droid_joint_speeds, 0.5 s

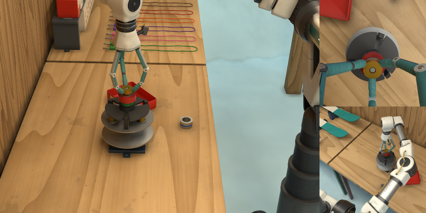R joints 110 15 -106 59 -70 90 117, 643 -16 214, 0 0 -100, -24 97 0, 29, tips 0 -21 198, 18 10 199, -20 10 199. Torso joints 360. Camera 689 1416 1082, -9 -83 -55, -100 9 2

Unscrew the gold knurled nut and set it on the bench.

[-0.07, 0.00, 0.15, -0.03, -0.12, 0.08, -2.02, 0.81, 0.000, 0.012, -0.006, -0.015, -0.007, -0.010, 0.015, -0.011, -0.012, 0.000]
